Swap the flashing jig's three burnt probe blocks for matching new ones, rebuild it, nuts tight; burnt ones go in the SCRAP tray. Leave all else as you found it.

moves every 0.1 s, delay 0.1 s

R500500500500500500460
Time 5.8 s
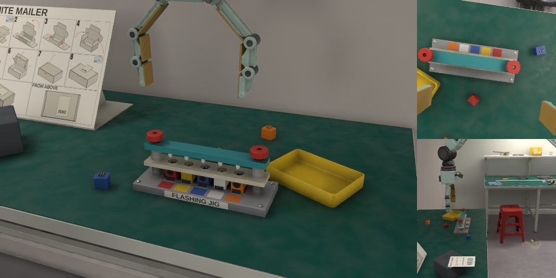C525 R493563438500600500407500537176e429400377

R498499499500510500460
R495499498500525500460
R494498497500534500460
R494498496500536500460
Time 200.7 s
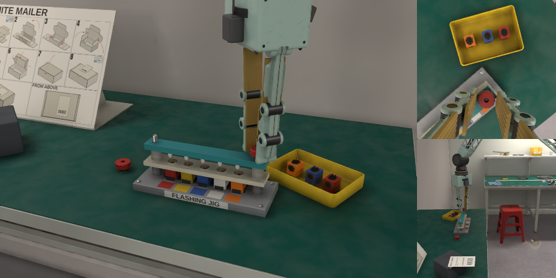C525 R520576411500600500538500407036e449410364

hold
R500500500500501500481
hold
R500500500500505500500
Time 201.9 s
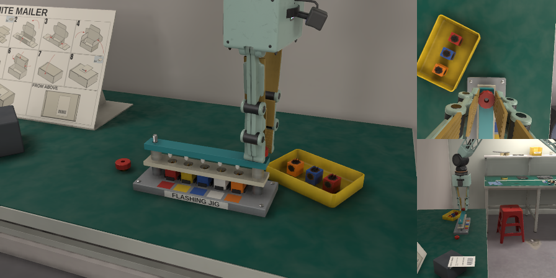C525 R520576411500600500446500416028e449410364

R500500500500533500500
R500500500500521500500
R500500500500514500500
R500500500500513500500
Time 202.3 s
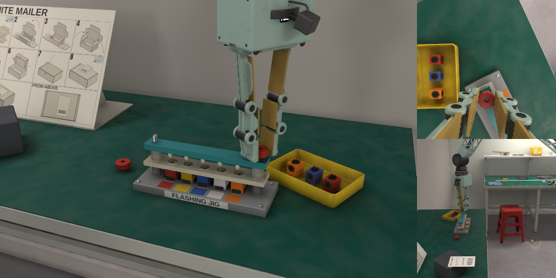C525 R520576411500600500416500446028e449410364

R500500500500514500500
R500500500500514500500
R500500500500517500500
R500500500500528500500
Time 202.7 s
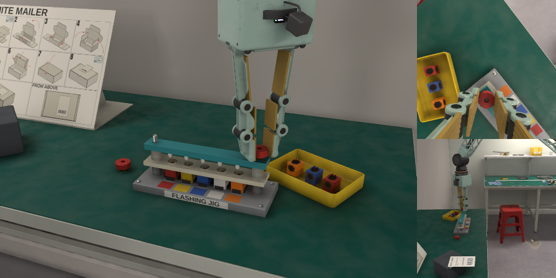C525 R520576411500600500405500470028e449410364

R500500500500537500500
R500500500500540500500
R500500500500541500500
R500500500500541500500
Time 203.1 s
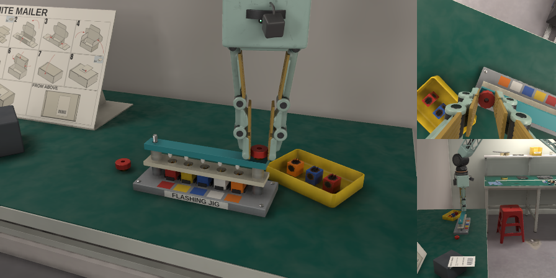C525 R520576411500600500402500520028e449410364

R500500500500541500500
R500500500500541500500
R500500500500541500500
R500500500500541500500
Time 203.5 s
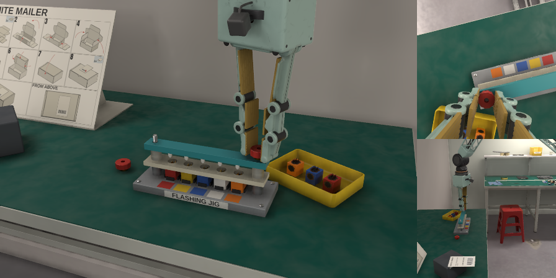C525 R520576411500600500433500574028e449410364

R500500500500541500500
R500500500500541500500
R500500500500541500500
R500500500500541500500
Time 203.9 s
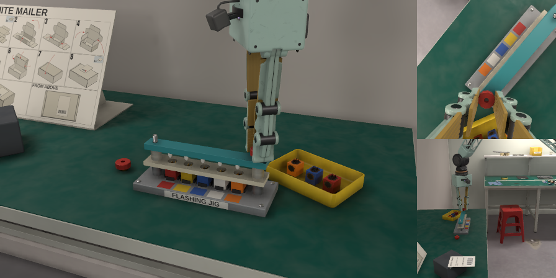C525 R520576411500600500489500599028e449410364

R500500500500541500500
R500500500500541500500
R500500500500541500500
R500500500500535500500
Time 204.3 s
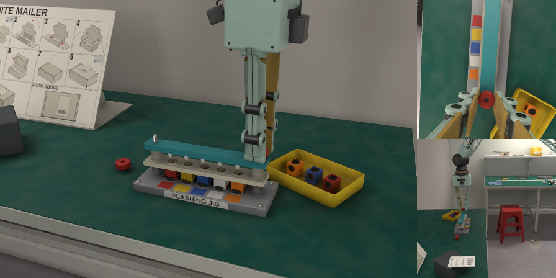C525 R520576411500600500550500587028e449410364

R500500500500523500500
R500500500500515500500
R500500500500514500500
R500500500500514500500
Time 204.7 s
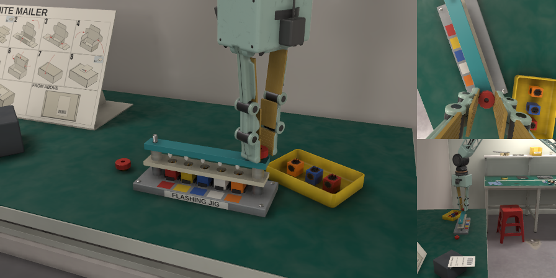C525 R520576411500600500576500564028e449410364

R500500500500513500500
R500500500500513500500
R500500500500513500500
R500500500500513500500
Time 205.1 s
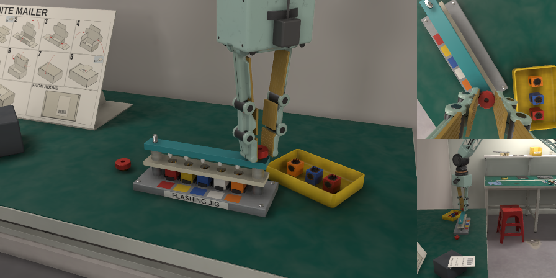C525 R520576411500600500588500547028e449410364

R500500500500513500500
R500500500500513500500
R500500500500514500500
R500500500500514500500
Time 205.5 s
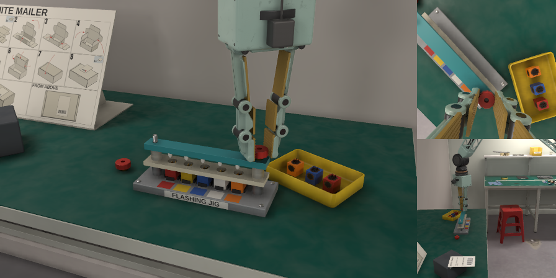C525 R520576411500600500596500528028e449410364

R500500500500521500500
R500500500500533500500
R500500500500532500500
R500500500500522500500
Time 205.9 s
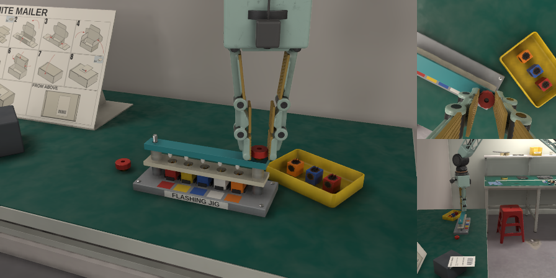C525 R520576411500600500599500485028e449410364

R500500500500515500500
R500500500500513500500
R500500500500513500500
R500500500500514500500
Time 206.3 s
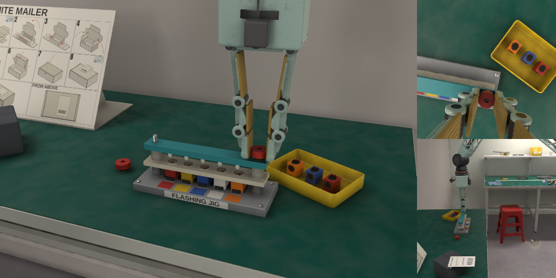C525 R520576411500600500594500466028e449410364

R500500500500514500500
R500500500500513500500
R500500500500513500500
R500500500500513500500
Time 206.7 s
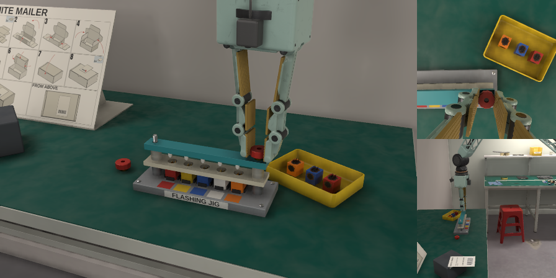C525 R520576411500600500585500447028e449410364

R500500500500513500500
R500500500500513500500
R500500500500513500500
R500500500500509500500
